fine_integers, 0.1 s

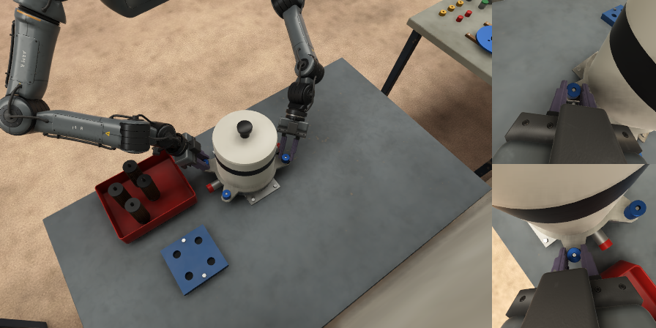R 425 -150 68, 26 41 -87, 84 -54 0, 27. L 579 75 69, 45 -65 -61, -82 -58 0, 27. Base. Camera 913 -360 994, -38 30 -88, 63 78 -1
42493,-14962,6808,-24757,-13595,-6458,2657,57859,7513,6888,22222,-11531,10913,2650,0,0,0

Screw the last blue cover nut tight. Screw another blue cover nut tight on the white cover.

42408,-15006,6808,-26011,-11730,-6786,45,57999,7509,6788,20914,-13030,10269,48,6,7,3
